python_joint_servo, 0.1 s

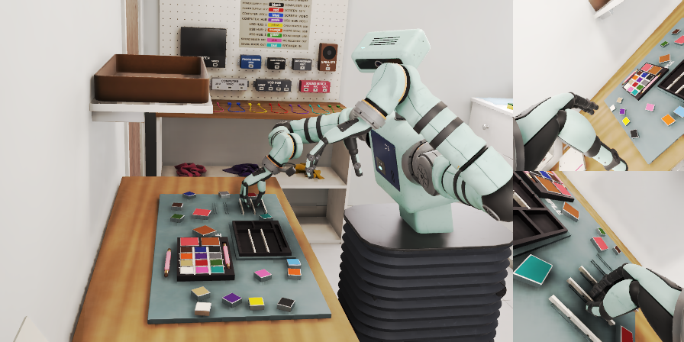R joints 68 53 -56 130 77 -117 121, 482 -117 26, 0 0 -100, 100 -1 0, 7, tips 13 29 105, 18 49 105, 3 48 106. L joints -1 96 60 117 135 -116 71, 402 401 300, 0 0 -100, -100 0 0, 81, tips 13 10 103, 18 -89 104, 3 -90 105. Torso joints 149. Base. Camera 712 1386 626, -15 -94 -31, -99 14 5
right.servo_j([1.192, 0.925, -0.981, 2.267, 1.341, -2.046, 2.116])
right.gripper.move(0.007)
right.move_thumb(0.013, 0.029, 0.105)
right.move_index(0.018, 0.049, 0.105)
right.move_middle(0.003, 0.048, 0.106)
left.servo_j([-0.012, 1.672, 1.042, 2.037, 2.364, -2.031, 1.231])
left.gripper.move(0.081)
left.move_thumb(0.013, 0.010, 0.103)
left.move_index(0.018, -0.089, 0.104)
left.move_middle(0.003, -0.090, 0.105)
torso.move(0.149)
base.move(0.000, 0.000, 0.000)

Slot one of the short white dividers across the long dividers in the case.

right.servo_j([1.191, 0.924, -0.982, 2.267, 1.338, -2.046, 2.116])
right.gripper.move(0.000)
right.move_thumb(0.013, 0.034, 0.105)
right.move_index(0.017, 0.044, 0.105)
right.move_middle(0.003, 0.042, 0.106)
